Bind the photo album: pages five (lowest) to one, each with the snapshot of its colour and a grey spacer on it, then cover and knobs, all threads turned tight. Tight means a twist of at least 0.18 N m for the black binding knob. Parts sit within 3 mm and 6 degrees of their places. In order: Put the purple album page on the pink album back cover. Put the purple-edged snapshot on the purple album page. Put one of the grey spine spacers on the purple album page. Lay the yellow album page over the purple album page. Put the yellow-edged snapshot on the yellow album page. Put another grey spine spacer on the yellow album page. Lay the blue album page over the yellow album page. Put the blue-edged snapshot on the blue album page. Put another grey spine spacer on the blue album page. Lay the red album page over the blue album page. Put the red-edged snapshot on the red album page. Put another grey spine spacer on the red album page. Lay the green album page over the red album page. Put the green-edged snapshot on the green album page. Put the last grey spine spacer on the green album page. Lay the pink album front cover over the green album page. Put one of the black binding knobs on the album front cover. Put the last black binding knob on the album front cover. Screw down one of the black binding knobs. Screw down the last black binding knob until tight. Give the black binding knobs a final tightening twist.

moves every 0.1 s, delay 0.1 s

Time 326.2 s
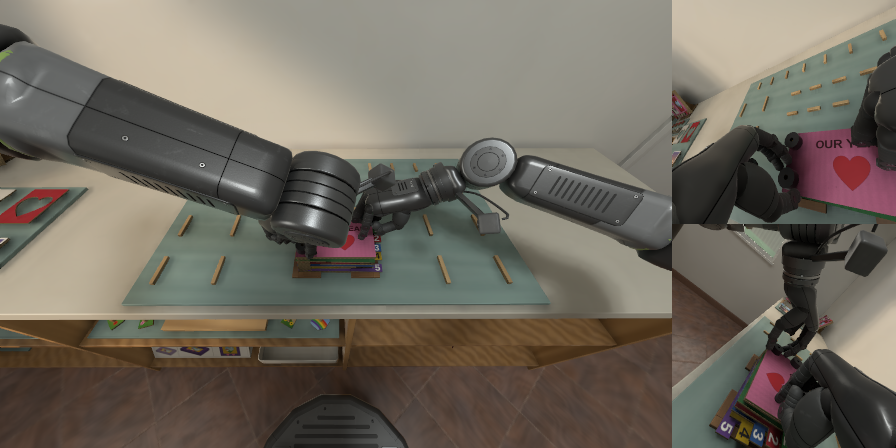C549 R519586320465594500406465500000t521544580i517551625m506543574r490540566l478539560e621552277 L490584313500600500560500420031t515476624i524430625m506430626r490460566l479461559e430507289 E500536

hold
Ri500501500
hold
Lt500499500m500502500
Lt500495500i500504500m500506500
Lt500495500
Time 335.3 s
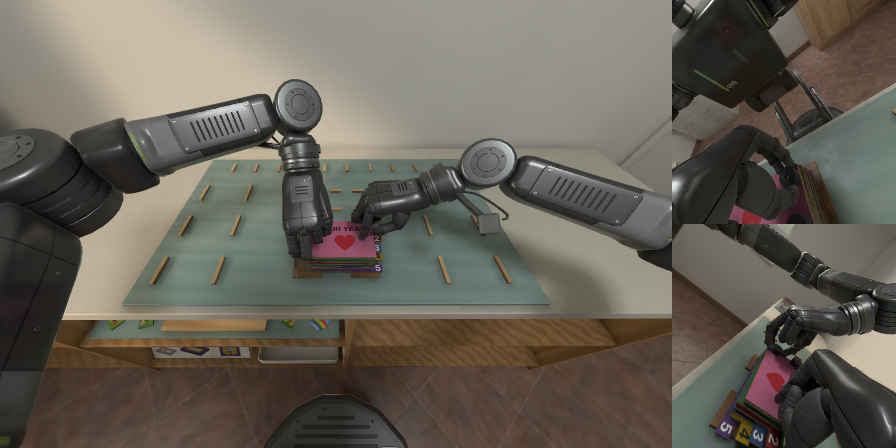C549 R519586320465594500406465500000t521544580i517551625m506543574r490540566l478539560e621552277 L490584313501600500491500600020t516472624i524437626m506436625r490457556l478458551e425539300 E500536

L500499499500482501500t500501500i500499500m500499500
L499499499500464501500t499502500i500499500m500498500e474499491
L499499499500450501500t499503500i500498500m500498500
L499499500500441500500t500503500i500497500m500497500e452494477
L499499499500437500500t500501500i500497500m500497500
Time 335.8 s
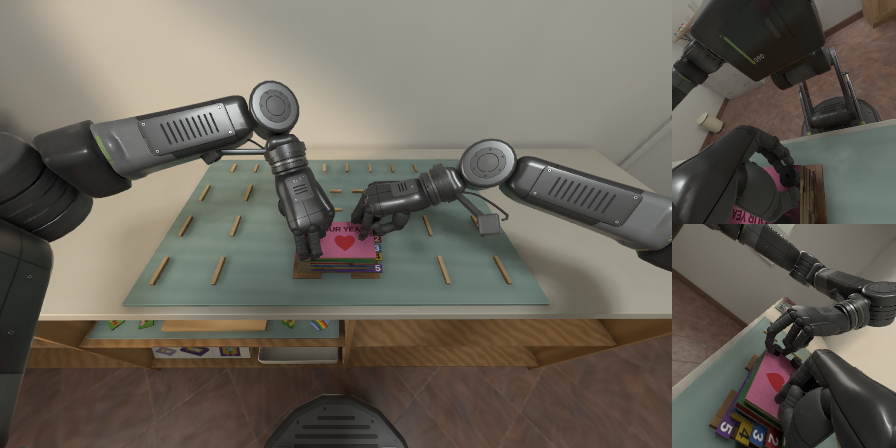C549 R519586320465594500406465500000t521544580i517551625m506543574r490540566l478539560e621552277 L490584313499600500446500584026t516475624i524434626m506434625r490458556l478459551e417539297 E500536

L499498499500436500500i500497500m500497500r500501502l501500501e453486468
L499498499501438500500
L500498500501441499500i499500499l500500501e470474469
L501499502501448499500r500500502l500500502
L501499506501452499500e492463478
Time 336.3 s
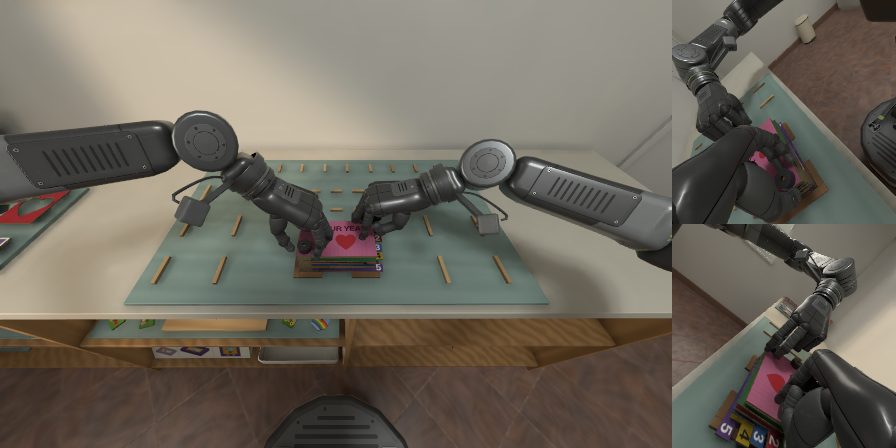C549 R520586321465594501406465500000t521544580i517550625m506543574r490540566l478539560e621552278 L490584312499600499400499501030t516475624i527430625m506430625r490459558l478459552e398532284 E500536

Ri499504500 L500499508502455500500i496499500e502459482
L499500510502458500500i496496501l501501501e510457485
L498502511502459501500i495494501e513471494
L496503512501458501500i495491502e511492504
Ri500502500 L496503510500454501500e512507515
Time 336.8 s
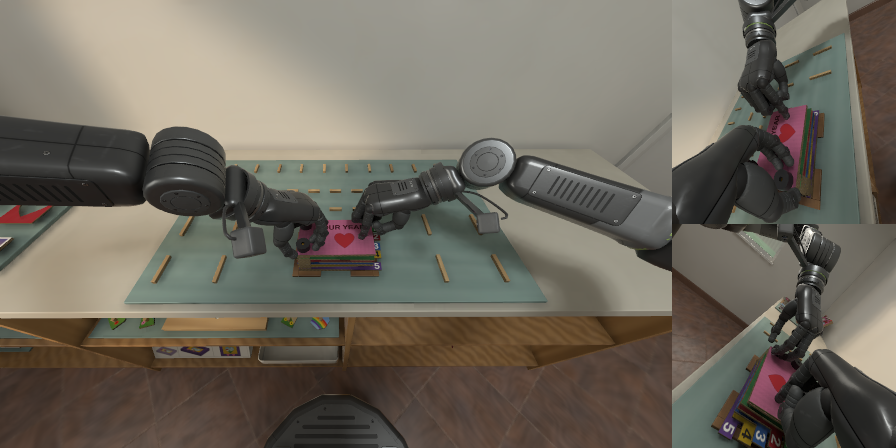C549 R519586320465594500406465500000t521544580i517550625m506543574r490540566l478539560e621552278 L490584313500600499427499432030t516475624i523430625m506430625r490459560l478460554e398515277 E500536

L499499501501450501500t499500500i500499500r500500502l500500502e523500520
Ri499503500 L500498499501445501500i501501500l500501502
L500498499501440501500r500500502l500501502
L499499501500437501500i501501500r500500502e562476521
L499500501500435501500m499497501
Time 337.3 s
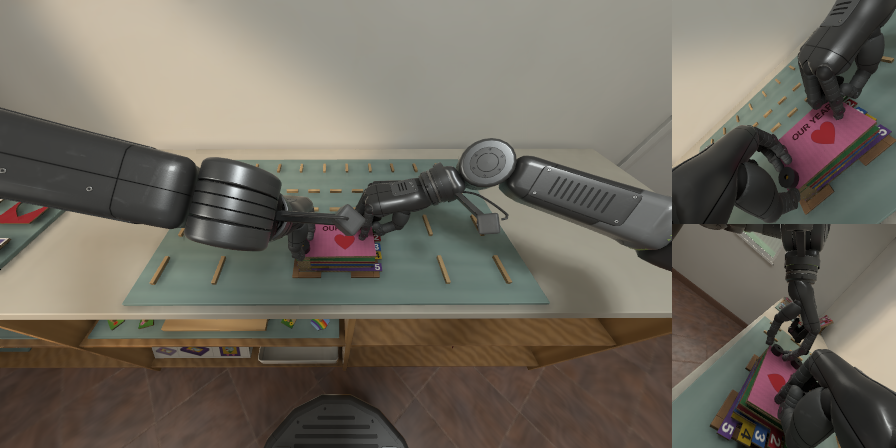C549 R519586320465594500406465500000t521544580i517550625m506543574r490540566l478539560e621552278 L490584313501600500498500400030t515475624i523429625m506432625r490459562l478461557e410512284 E500536

L499499500500442501500t500501500m500499500r500500502l501500501e559485513
Ri499504500 L500499498500452501500i500501500r500500502l501500502
L499499498500469501500r500500502
L499499499500484501500
Ll500500501
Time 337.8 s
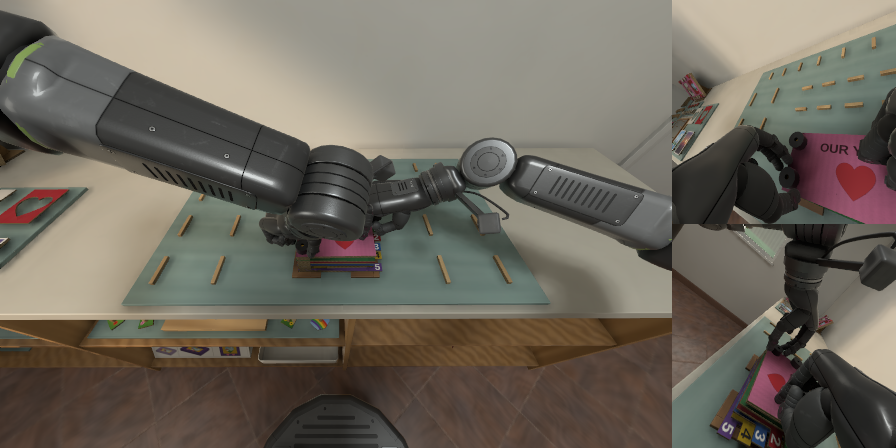C549 R519586320465594500406465500000t521544580i517550625m506543574r490540566l478539560e621552277 L490584313500600500570500428031t515476624i524430625m506430625r490460565l479461559e434506290 E500536

Ri499504500 L499500499
hold
Lt500497500i500504500m500503500
Lt500496500i500505500m500505500
Lt500496500i500505500m500505500
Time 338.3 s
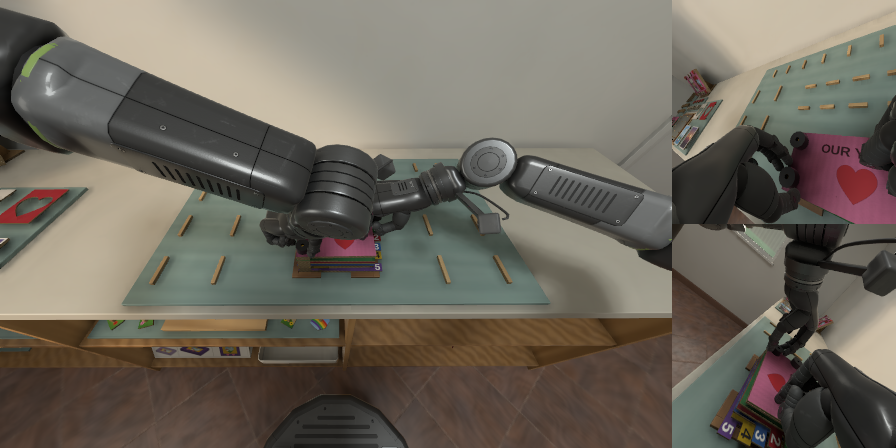C549 R519586320465594500406465500000t521544580i517550625m506543574r490540566l478539560e621552277 L490584313500600500570500429026t515474624i524434626m506433625r490460566l479461559e435506290 E500536

Lt500496500i500505500m500505500
L499499500500503499500t500497500i500506500m500505500
Ri499504501 L499499499500515499500t500499500i500502500m500501500
L500499499500529500500t500495499i499503499m500502499r500500499l500500499
L500500499500545500500t501490497i499504498m500504498r500500497l501500497e461504491
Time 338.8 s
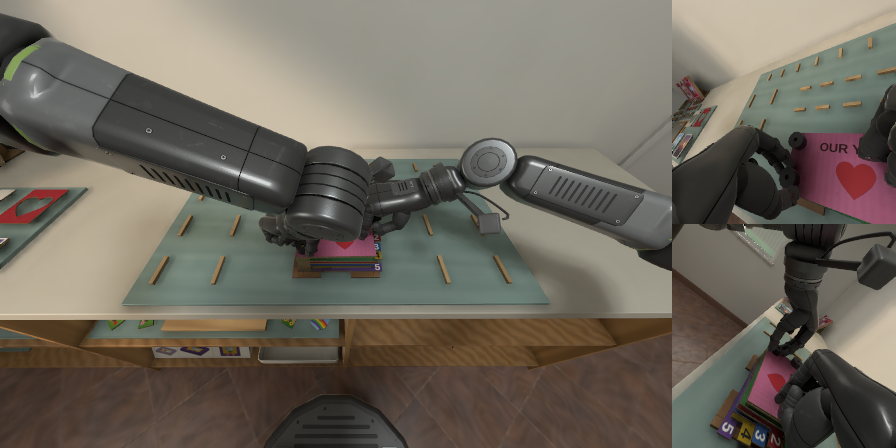C549 R519586320465594500406465500000t521544580i517550625m506543574r490540566l478539560e621552277 L490584313500600500556500417021t515472624i524436626m506436626r490460565l479461559e431507289 E500536

Ri499505501 L499500500500556500500t500489497i499506498
L499499499500562499500t501489497i499507498m500507497r500500497l501499497e437518482
L499499500500563500500r500500497
L499499500500558500500m500506498l500500498e448520478
L499499500500554500500r500500497l500500498
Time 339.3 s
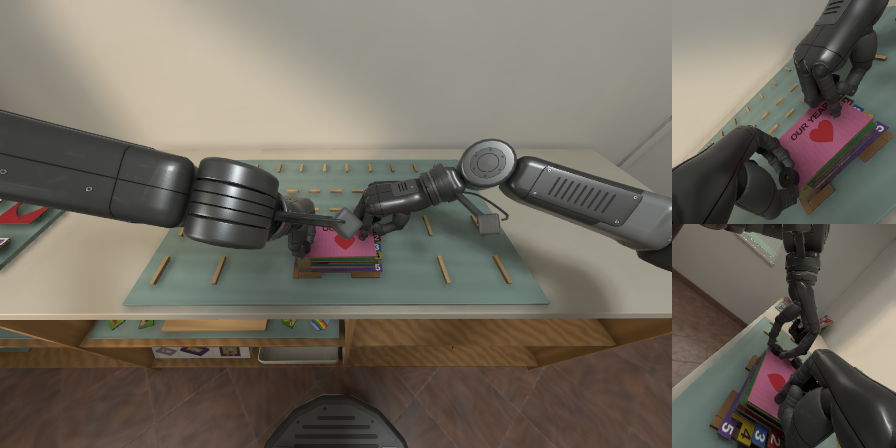C549 R519586320465594500406465500000t521544580i517550625m506543574r490540566l478539560e621552277 L490584313499600499473499404019t516471624i524437625m506437625r490460561l479460555e410513284 E500536

L500499499500548499500e471516485
L500499500500544499500t499488497r500499497l500499498
L500499500500541499500
L500499500500540500500e492520503
L500499500501542500500r499499499l500499499
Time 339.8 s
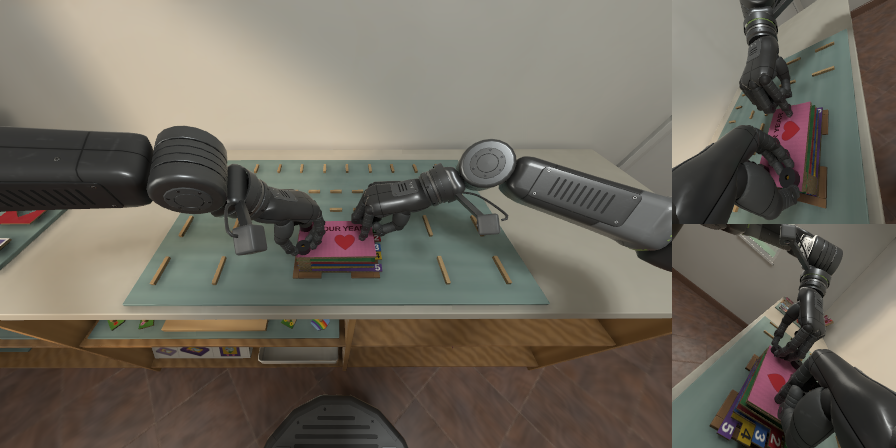C549 R520586320465594500406465500000t521544580i517550625m506543574r490540566l478539560e621552277 L490584313500600499411499454019t516472624i524438625m506437625r490459557l479459552e395524278 E500536

L500499500501543500500e503524513
L500499500500546500500
L500499500500552500500r500499499
L500500500500559500500e529525530
L500500500500563500500
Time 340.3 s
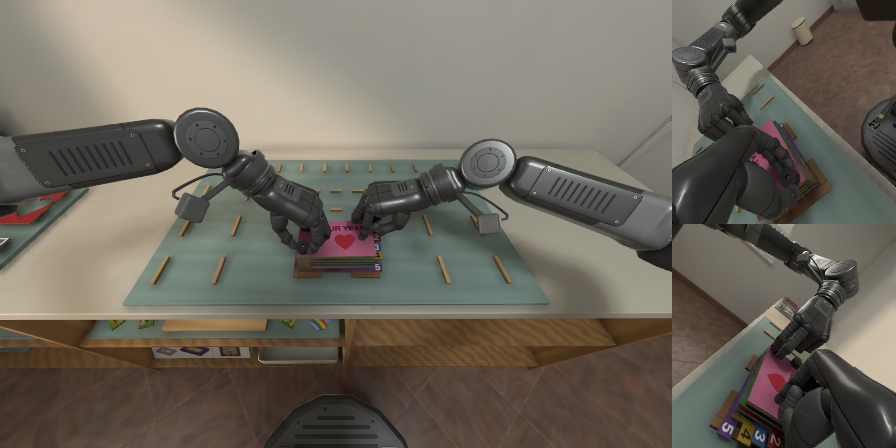C549 R520586320465594500406465500000t521544580i517550625m506543574r490540566l478539560e621552277 L490584313500600500405500531019t516471624i524437626m506437625r490457556l478458552e401536287 E500536

L501499500500564500500e547511532
L501499499500565500500
L501499499500562501500t497489497l500500499e553502525
Ri499506501 L501499499500553501500
L500499499500539501500t498493498i499504499m500503499
